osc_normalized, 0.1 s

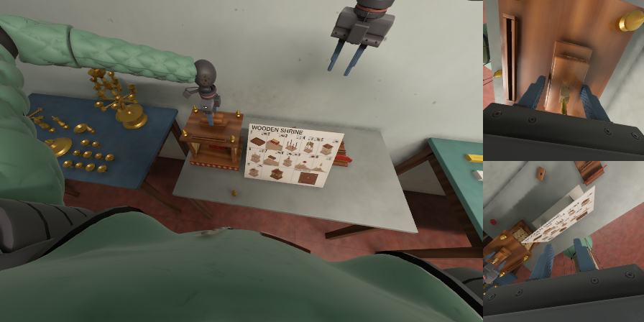R 638 -195 1330, 0 0 -100, -38 -92 0, 36. L 665 232 1048, -1 0 -100, 100 2 -1, 62. Base. Head 9 59. Camera 132 11 1591, 51 8 -86, 16 -99 0

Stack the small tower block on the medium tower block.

[0.002, 0.000, -0.001, 0.000, 0.000, 0.000, 0.35, 0.001, 0.000, 0.048, 0.000, 0.000, 0.000, -0.12, 0.000, 0.000, 0.000, 0.000, 0.000]
